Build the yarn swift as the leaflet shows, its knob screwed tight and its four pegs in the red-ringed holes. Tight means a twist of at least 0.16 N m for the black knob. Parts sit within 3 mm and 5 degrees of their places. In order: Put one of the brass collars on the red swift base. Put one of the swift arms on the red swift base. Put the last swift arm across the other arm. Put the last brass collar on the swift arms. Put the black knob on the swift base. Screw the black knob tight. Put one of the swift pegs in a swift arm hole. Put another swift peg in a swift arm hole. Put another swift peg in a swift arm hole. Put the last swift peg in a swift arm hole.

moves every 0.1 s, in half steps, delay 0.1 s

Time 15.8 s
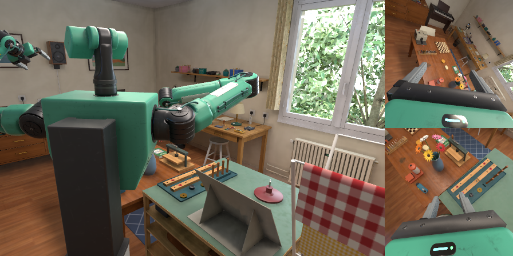C517 R467595551487581558597500523051e565533509 L303513558505544590590458516110e266562463

R527596519494464499500e540564469
R528596515494464499500
R533596508494464499500
R536594502494464497500
R540594495494464497500e521528471
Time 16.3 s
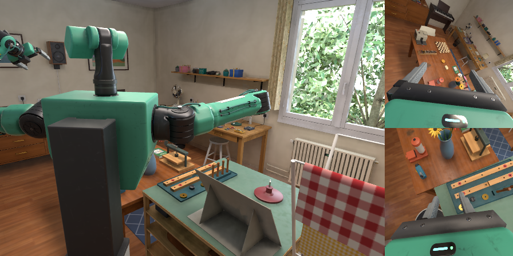C517 R475622555471584545584500555051e575549500 L303513558505544590590458516110e266562463

R541596487494464497500
R541596485496468497500e516536477
R539596485497470495500e511544484
R535598484497472495500e506548491 Le500496498
R529600485496476497500e500550498
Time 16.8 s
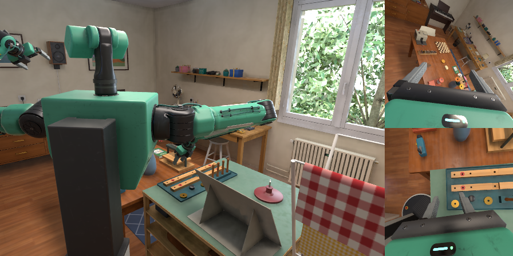C517 R486650552462587531563500577051e578559494 L303514558505544590590458516110e266562463

R524602488498482498500
R520602491498486498500e490552512
R513594494498490498500e487552514
R509582496500494500500e485542518
R505558495502496500500
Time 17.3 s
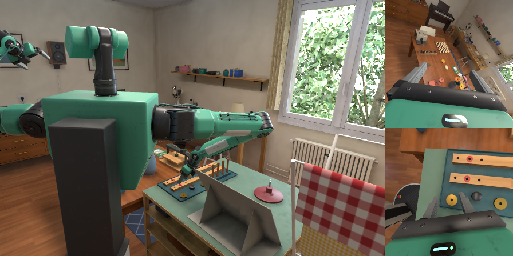C517 R491677550460588525553500585051e576572497 L303513558505544590590458516110e266562463

R503534496
R500518498
R500510498
R500504498
hold
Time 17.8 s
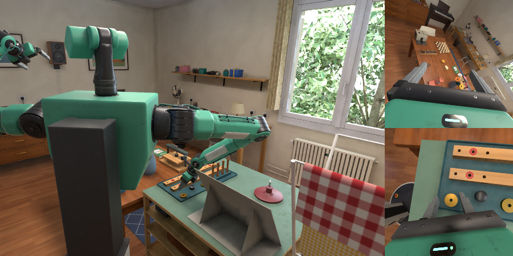C517 R491683550460588525552500585051e574576498 L303513558505544590590458516110e266562463

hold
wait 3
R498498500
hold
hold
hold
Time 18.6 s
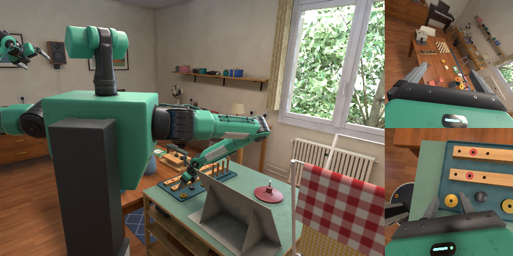C517 R491683550460588525553500585051e574576499 L303513558505544590590458516110e266562463

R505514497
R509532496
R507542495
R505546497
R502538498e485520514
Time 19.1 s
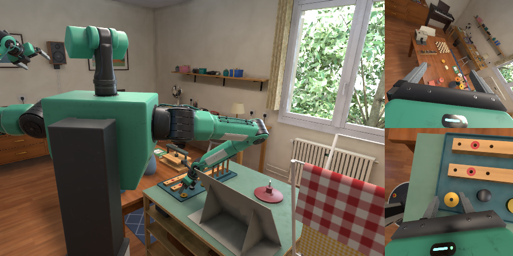C517 R492692550460588525552500585051e572581499 L303513558505544590590458516110e266562462

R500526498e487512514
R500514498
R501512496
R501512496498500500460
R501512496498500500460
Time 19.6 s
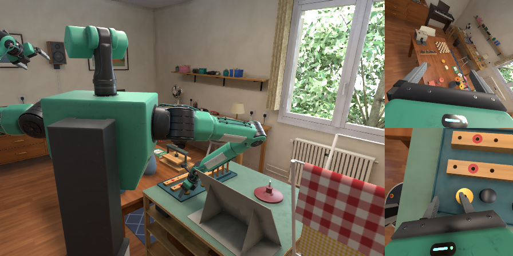C517 R492694551460588526553498585041e571583501 L303513558505543590590458516110e266562463

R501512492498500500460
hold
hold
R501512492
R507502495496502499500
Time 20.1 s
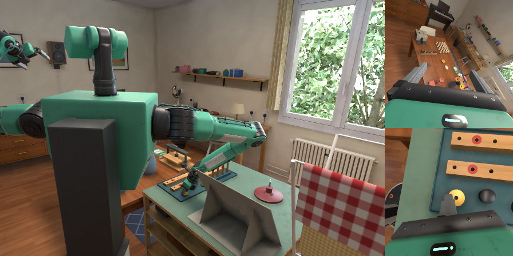C517 R492694551460588527553498585000e571583500 L303514558505544590590458516110e266562463

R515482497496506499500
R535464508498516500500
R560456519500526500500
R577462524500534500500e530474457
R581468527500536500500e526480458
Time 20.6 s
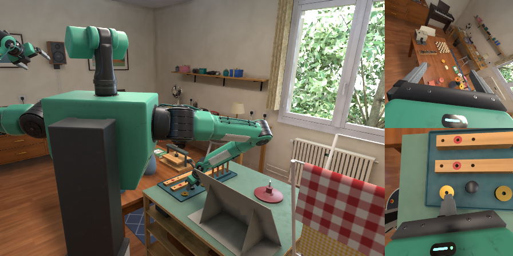C517 R504686554466588532568499574000e578578492 L303513558505544590590458516110e266562463

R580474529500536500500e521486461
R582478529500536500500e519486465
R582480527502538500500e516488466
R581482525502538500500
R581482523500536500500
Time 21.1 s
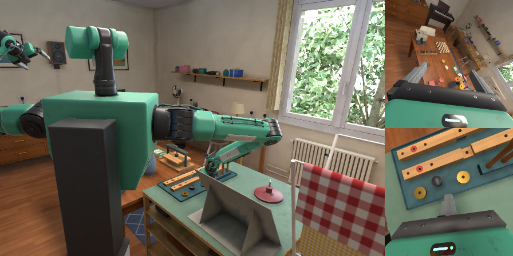C517 R527680562479588542589500545000e583574482 L303513558505544590590458516110e266562462

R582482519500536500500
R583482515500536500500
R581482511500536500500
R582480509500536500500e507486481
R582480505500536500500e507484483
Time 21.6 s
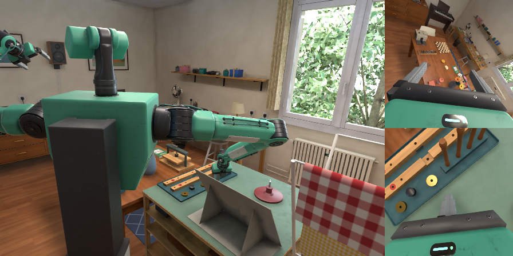C517 R550676566494588547599500512000e586571474 L303513558505544590590458516110e266562462

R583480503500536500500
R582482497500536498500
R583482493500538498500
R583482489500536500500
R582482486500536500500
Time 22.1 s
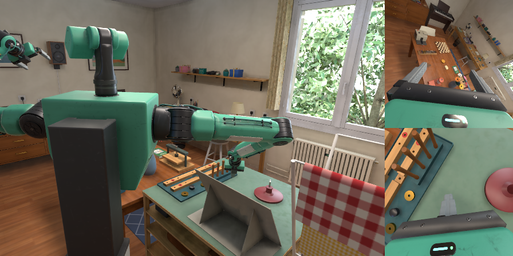C517 R573670565510588546597500477000e588569467 L303513558505544590590458516110e266562462

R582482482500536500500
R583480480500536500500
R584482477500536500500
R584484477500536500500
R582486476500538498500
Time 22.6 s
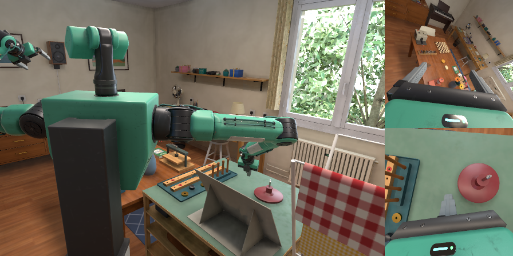C517 R596666560525588540584501445000e589567461 L304513558505544590590458516110e266562462

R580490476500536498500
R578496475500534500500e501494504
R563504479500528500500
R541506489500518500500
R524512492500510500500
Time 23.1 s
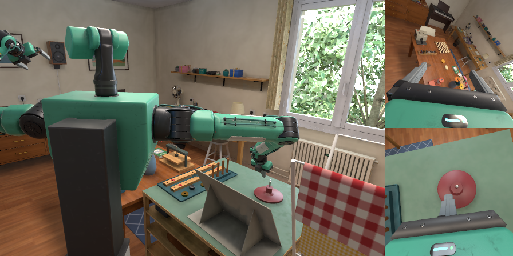C517 R614666555535588531565501424000e589566461 L304513558505544590590459516110e266561462

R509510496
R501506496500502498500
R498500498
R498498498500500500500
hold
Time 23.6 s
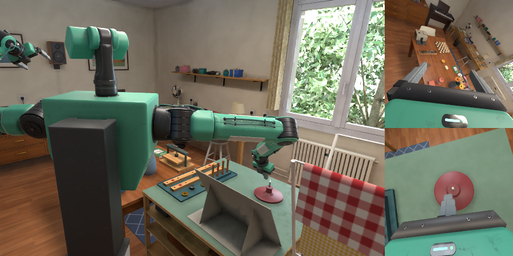C517 R616668554536588530563501422000e589566462 L304513558505544590590459516110e266561462

hold
R476500500500490500540
R451502501500478500540
R431502500500472500540
R421504500500468500524
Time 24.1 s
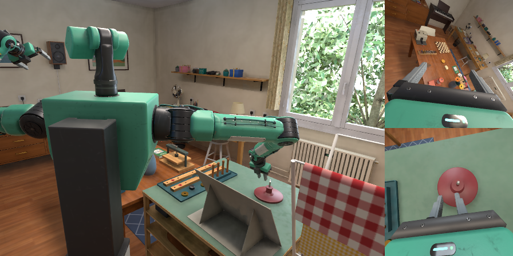C517 R606668555532588535573501432048e589566460 L304513558504544590590459516110e266561462

R416506501500464500500
R414506501500464500500
R414506501502464500500
R414506501502464500500
R415506499500464500500
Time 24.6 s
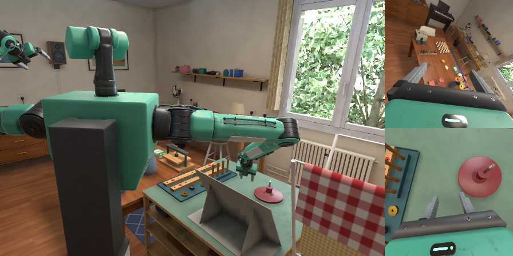C517 R583671555519588544592500461054e589567459 L304513558505544590590459516110e266561462

R415506499500464500500
R414506501500464500500e496504520
R415506499500464500500e496504524
R415506499500464502500e496506522
R417508499500466502500e496508524
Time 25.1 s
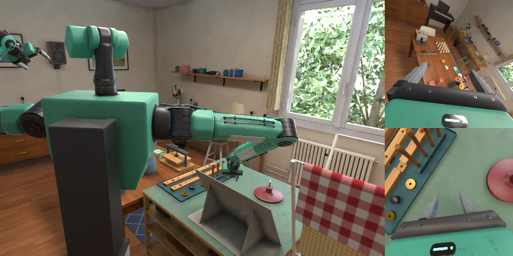C517 R559673556503588547600500494054e588568463 L303513558505544590590458516110e266562463

R415508497500466500500
R415508497502464500500
R415508497502464500500
R415508497500464500500
R417508497500464500500
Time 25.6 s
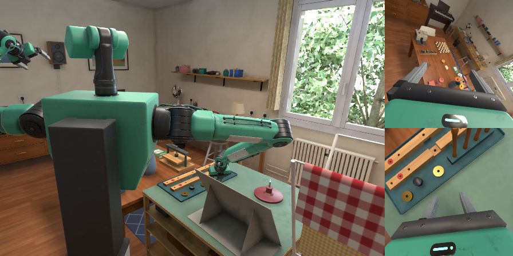C517 R535676556487588546596499528054e586572471 L303513558505544590590458516110e266562463

R417510497500464500500e485508548
R415512497500464500500e482508554
R415510497500464500500e480512553
R416512495500466500500e478514553
R418514493500466500500e473512558
